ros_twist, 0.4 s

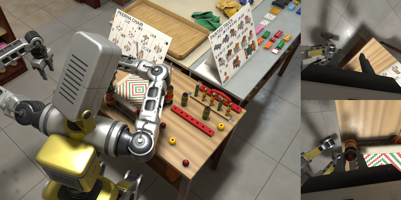R 411 92 874, 1 1 -100, 97 -23 1, 31. L 349 379 942, 0 0 -100, 100 5 0, 54. Base. Camera -367 -395 1899, 59 20 -78, 32 -95 0

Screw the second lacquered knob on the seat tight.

right_twist: {linear: {x: 0.002, y: 0.000, z: -0.001}, angular: {x: 0.02, y: 0.02, z: -2.02}}
right_gripper: {position: 0.000}
left_twist: {linear: {x: 0.000, y: 0.000, z: 0.000}, angular: {x: 0.00, y: 0.00, z: 0.00}}
left_gripper: {position: 0.054}
cmd_vel: {linear: {x: 0.000, y: 0.000}, angular: {z: 0.000}}
